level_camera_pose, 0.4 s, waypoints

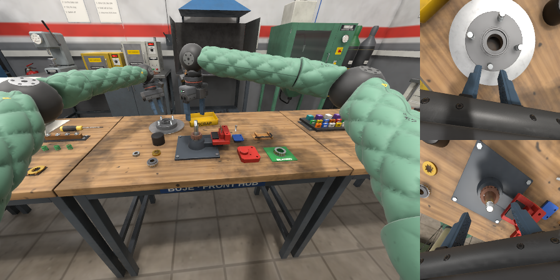R -60 247 596, 0 100 0, 64 0 77, 72. L -294 326 834, 24 95 -20, -64 0 -77, 30. Base. Head -6 31. Camera 409, 0 53 85, 100 0 0
R485562399500600500564500577072 L426581458524595480436500423030 B500500500 E500500

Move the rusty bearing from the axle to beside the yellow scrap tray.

R485584399500600500564500577073
